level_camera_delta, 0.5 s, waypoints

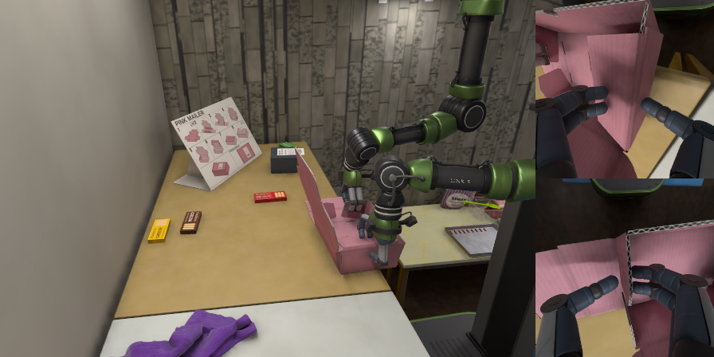R 239 601 997, -3 98 -22, 16 -21 -96, 14, tips 0 -16 130, 12 15 131, -12 15 131. L 241 580 777, -13 88 46, 10 47 -87, 40, tips 0 29 130, 12 -28 131, -12 -29 131. Base. Camera 643, -2 43 90, 100 4 0

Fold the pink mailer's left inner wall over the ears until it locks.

R500500500500500500486t500508500i500490500m500490500 L500502499500500500499t500500499i500502500m500500500 B500500500
